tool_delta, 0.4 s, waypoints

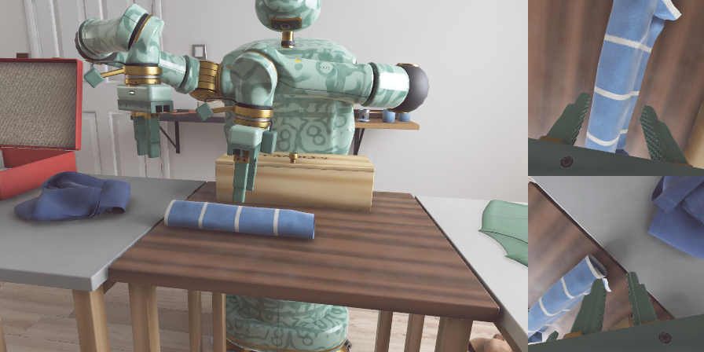R -218 131 673, 1 100 0, -76 0 64, 26. L -34 193 630, -11 99 4, 20 -2 98, 59. Base. Camera 272, 0 26 97, 100 -2 0

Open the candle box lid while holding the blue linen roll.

R500500500500500500500 L505500544500500501500 B500500500
